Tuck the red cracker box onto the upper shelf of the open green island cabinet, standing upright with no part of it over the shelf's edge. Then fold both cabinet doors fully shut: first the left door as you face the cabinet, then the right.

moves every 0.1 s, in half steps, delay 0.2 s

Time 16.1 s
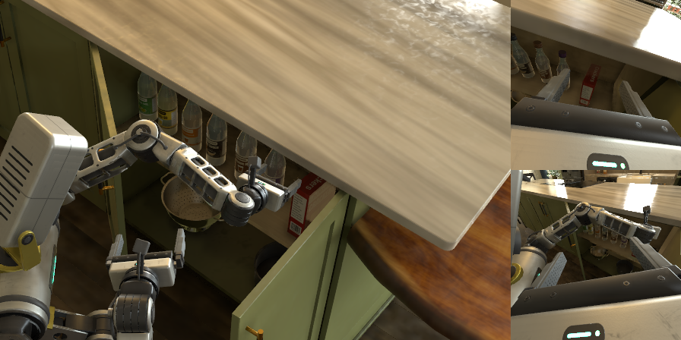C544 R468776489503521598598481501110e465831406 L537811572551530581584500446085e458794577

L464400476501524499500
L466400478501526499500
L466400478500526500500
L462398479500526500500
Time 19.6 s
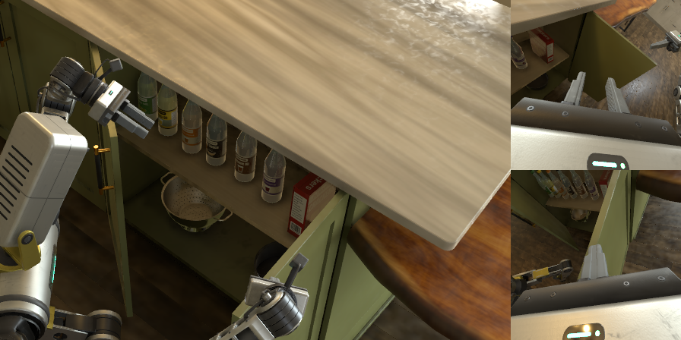C544 R532802481502563578597517485000e473810427 L457783573583546469477479405025e394810631

R514554520496508504500 L417540539480522489500e419620474
R495534517 L417544545482518493490e435614464
R490516510 L420550553486506500500e450598460
R496504504500500500500 L427552560490494507500e460576461
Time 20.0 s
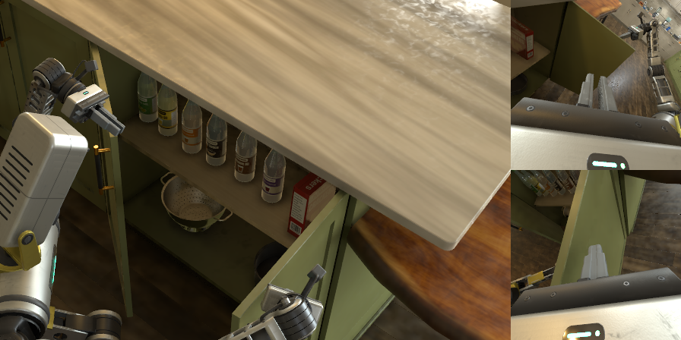C544 R538814485503566575595521478000e475812432 L439791581579532448457469415000e374836629

L440550559496482516500e470548471
L454546556500472520500
L467542551503468523500
L474544553503468523500e454504475
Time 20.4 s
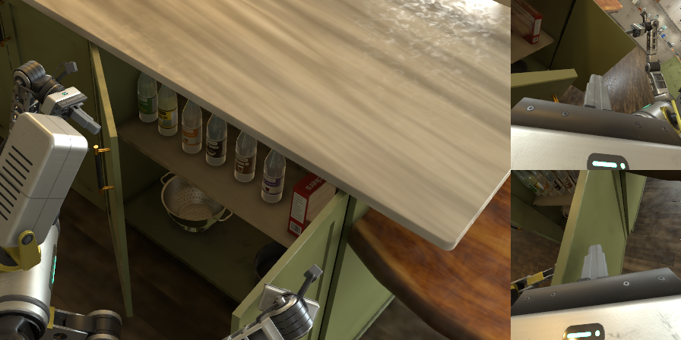C544 R537815486503566575595520478000e475815431 L425802593581534452465461415000e365853621

L478556557503468523500
R500500500 L478566562502468521500
L485572561502476516500
L495572554500484511500
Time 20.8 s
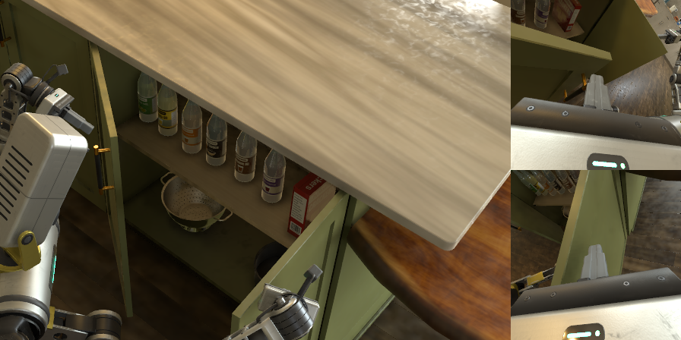C544 R537815486503566575595520478000e475815431 L419813605583548472492460409000e357856615

L500558540500492506500e494534472
L502540527e501526482
L503522514
hold
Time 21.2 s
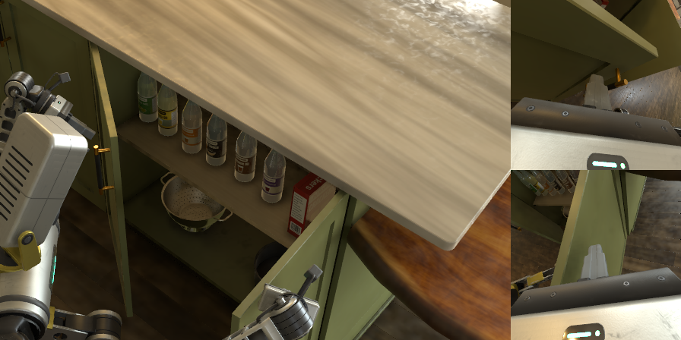C544 R537815486503566575595520478000e475815431 L418826615582553480504459409000e353863607

L500500500
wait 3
L500498500
hold
L500498500
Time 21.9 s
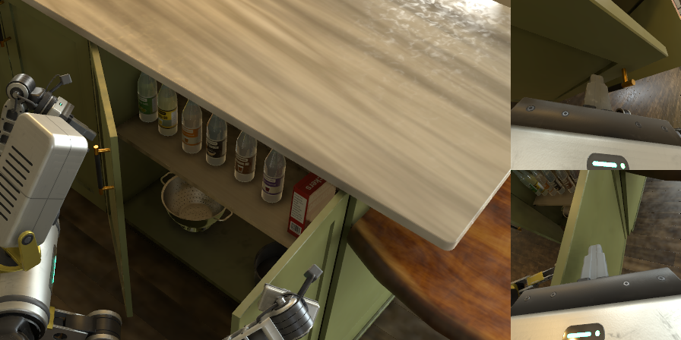C544 R537815486503566575595520478000e475815431 L418828616582553480504460409000e353865606

hold
hold
hold
L513500504
L524500507
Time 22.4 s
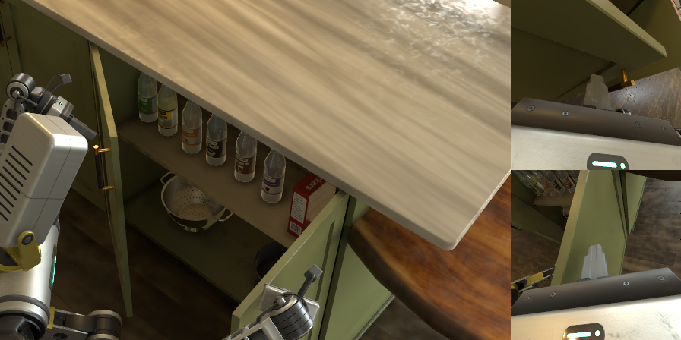C544 R537815486503566575595520478000e475815431 L418828616582553480504460409000e353865606

L531500508501498501500
L535500509503496503500
L544500512509492506500e510482521
L555500518511488508500e514474528
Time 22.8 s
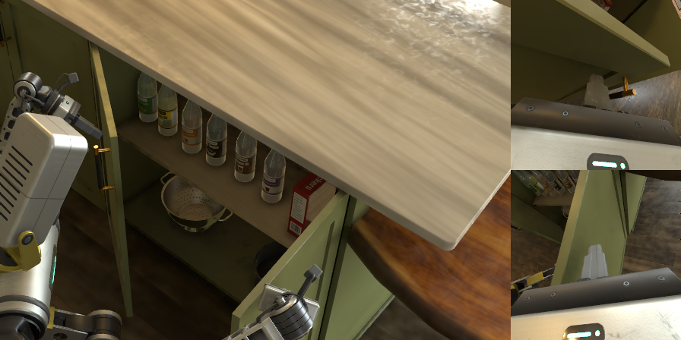C544 R537815486503566575595520478000e475815431 L423828617582554481505460408000e353864608

L568500525514484511500e516460535
L577500530516480513500e519448541
L582500539516478513500e525442544
L584498543516476513500e534438545
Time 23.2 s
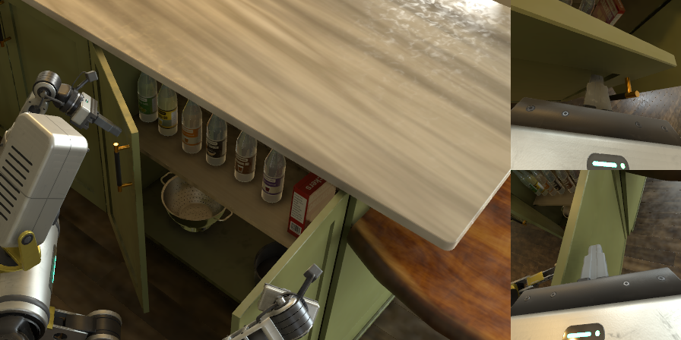C544 R537815486503566575595520478000e475815431 L436828622579561494517469406000e356858614

L578498546514476511500e539438541
L570498546513478510500e541444535
L559500546510480510500
L551500542509482508500
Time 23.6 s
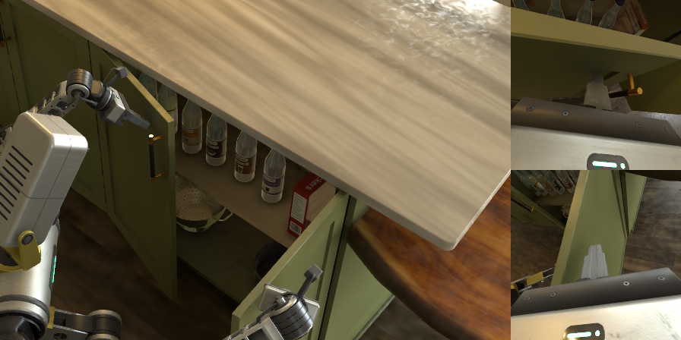C544 R537815486503566575595520478000e475815431 L453828631572568513534481408000e363845623

L544500538509484506500
L537498536507486504500
L529500531504488504500
L523500525503488503500
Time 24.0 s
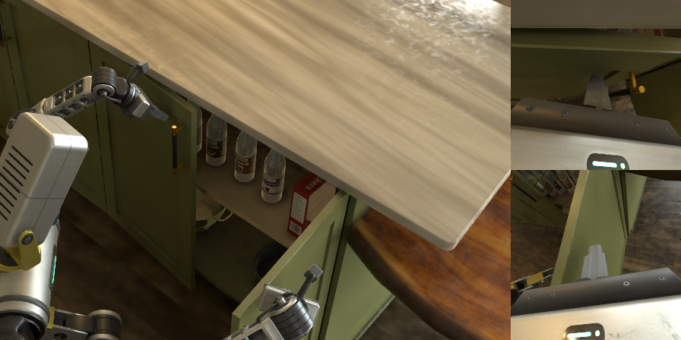C544 R537815486503566575595520478000e475815431 L464828639566570527546490412000e371835628

L517500520504492501500
L513500513504494501500
L507500507
hold
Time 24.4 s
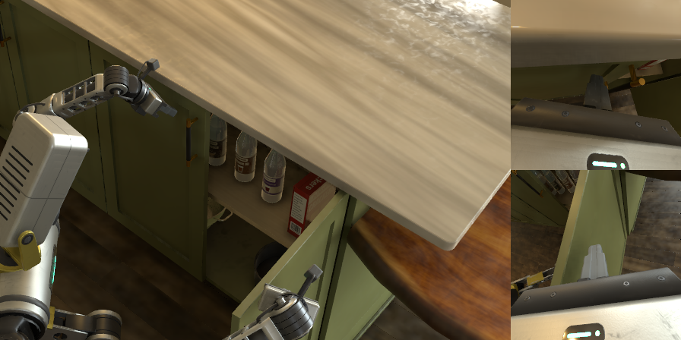C544 R537815486503566575595520478000e475815431 L468828644562571533553493415000e375831630

hold
hold
R490500507 L481496487
R479500516 L463494475500500500540
R473500519 L450490468500500500540
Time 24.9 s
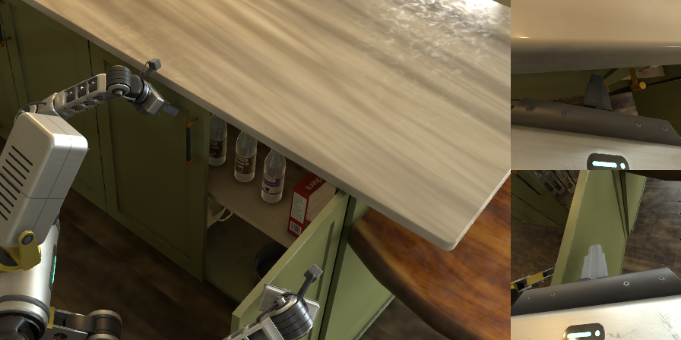C544 R537815486503566575595520478000e475815431 L469828645562571534554494416000e376830630

R472502523 L447492465500500500540e479522490
R468500533504502499500 L450492465500500500540e483524492
R462500547506504497500 L459494471499500501540
R460502558508506497500 L474496483499500501540
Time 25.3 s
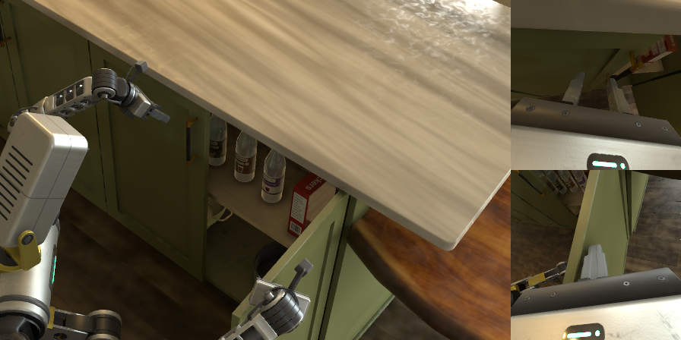C544 R532815489504566575595520477000e474819427 L460826639562571534554494416040e371834629

R457500570510506496500 L491500494500500500530
R454500584511506494500 L500502500
R454500598514508494500e503536520
R462502605515508493500
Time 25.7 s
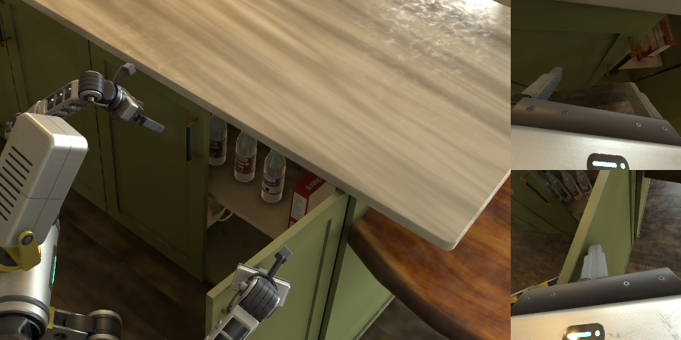C544 R524815501508562578595519475000e474827425 L454825635562571534554494416110e369837628

R467500608514510491500
R477498609515510490500
R487500613517510488500
R498502613517512488500
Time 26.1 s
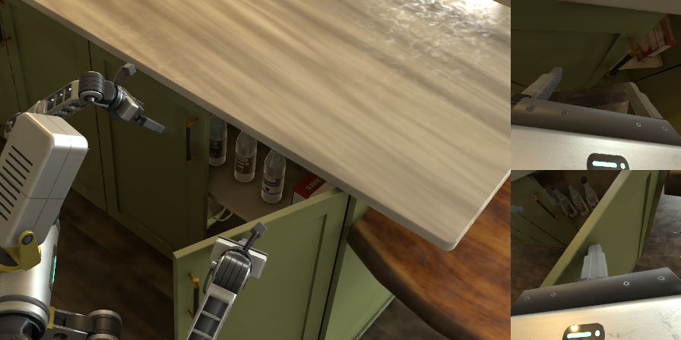C544 R515815522517553583594517470000e475832431 L454825635562571534554494416110e369836628

R507500613517514488500
R520502609515514487500
R528500603517514486500
R535500593517514486500
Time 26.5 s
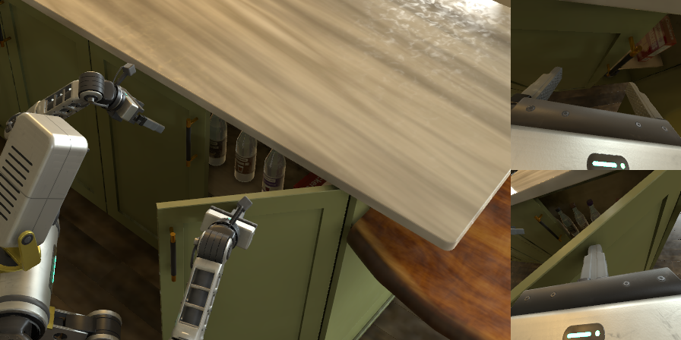C544 R514815547528541587593513464000e477834444 L454825635562571534554494416110e369836628

R539500583514514486500
R543502570513514487500
R546500562513512487500
R547500552513512487500
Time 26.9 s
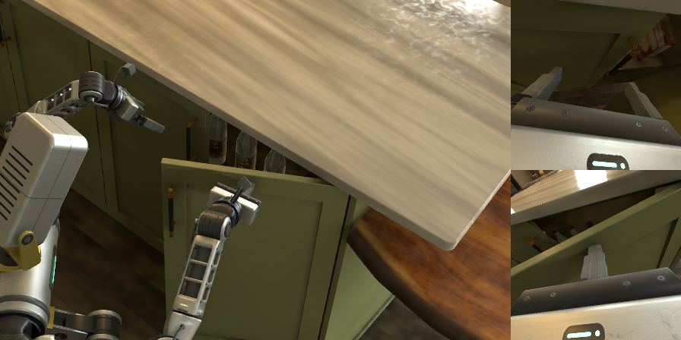C544 R520815567539528588590509457000e475835460 L454825635562571534554494416110e369836628

R546500545510512487500
R544500538508512489500
R543500531510510490500
R538502524508508491500
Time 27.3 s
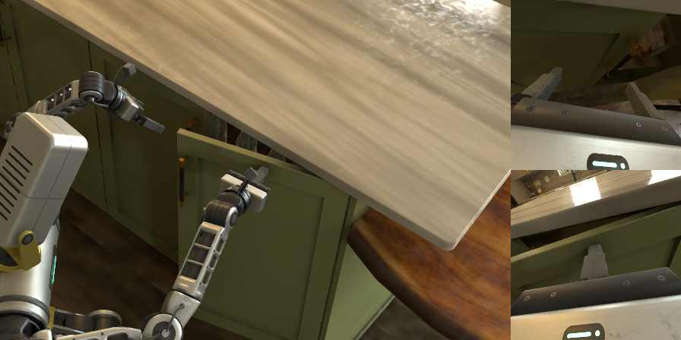C544 R529815579548516586587505450000e472833473 L454825635562571534554494416110e369836628

R533502518506508491500
R527500515506508491500
R524500512506506494500
R518502510504504496500
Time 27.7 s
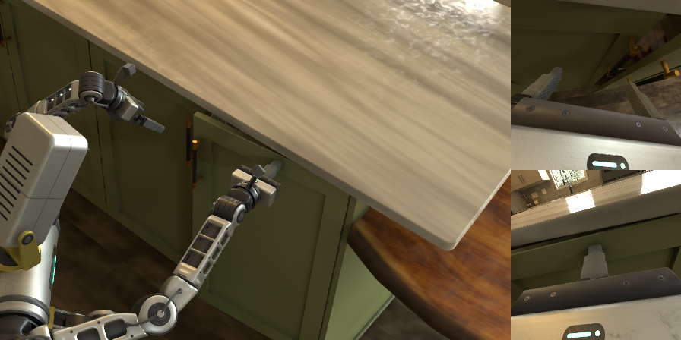C544 R537815585554508584584502445000e469831481 L454825635562571534554494416110e369836628

R514500508503504497500e490476518
R510500507e494470509
R509498503501502499500e497468503 Le500498500
R507500499500502497500e500480500
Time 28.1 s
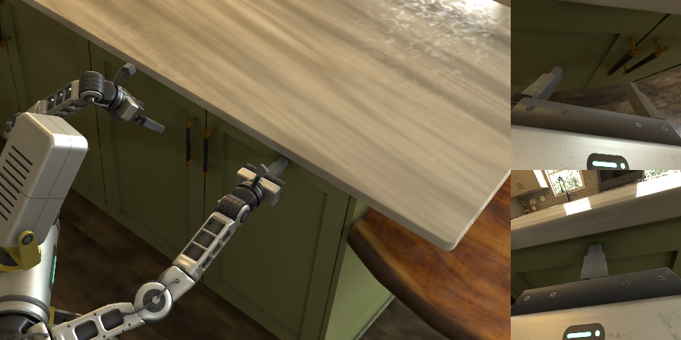C544 R541816588557503582582501443000e466827487 L454825635562571534554494416110e369836628

hold
hold
hold
R491502486497498503500
